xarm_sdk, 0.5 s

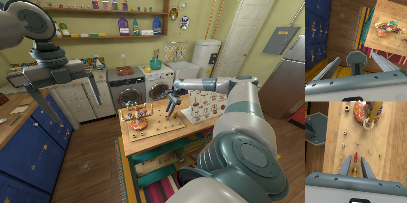R 494 -594 102, 10 22 -97, 91 -42 -1, 38. L 519 -63 429, 0 0 -100, 0 -100 0, 128. Camera 120 -64 679, 59 -55 -59, -68 -73 0
right.set_servo_cartesian([493.6, -593.9, 101.9, -179.7, -14.1, 64.9])
right.set_gripper_position(250)
left.set_servo_cartesian([519.5, -63.0, 429.4, -179.9, 0.1, 0.0])
left.set_gripper_position(850)

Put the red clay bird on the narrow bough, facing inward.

right.set_servo_cartesian([493.1, -593.8, 86.4, -179.9, -13.9, 64.9])
left.set_servo_cartesian([519.2, -62.6, 429.6, -179.9, 0.1, 0.1])
